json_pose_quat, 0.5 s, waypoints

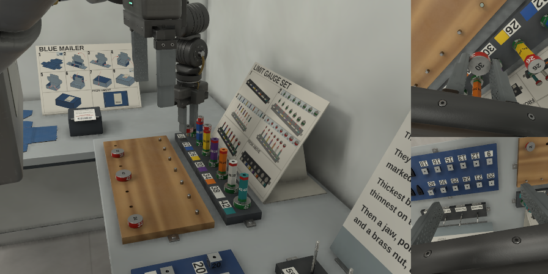R 312 -155 386, 0 0 -100, 0 100 0, 110. L 528 263 127, 0 0 -100, 91 42 0, 29. Base. Camera 172 -652 540, 37 83 -41, 92 -40 3
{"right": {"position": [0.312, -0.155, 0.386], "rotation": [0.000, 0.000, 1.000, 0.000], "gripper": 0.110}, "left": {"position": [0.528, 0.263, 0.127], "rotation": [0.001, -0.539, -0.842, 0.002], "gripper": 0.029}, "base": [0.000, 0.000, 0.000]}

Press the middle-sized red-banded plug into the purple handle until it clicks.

{"right": {"position": [0.311, -0.154, 0.386]}, "left": {"position": [0.598, 0.237, 0.129], "rotation": [-0.001, -0.539, -0.842, 0.000], "gripper": 0.000}}
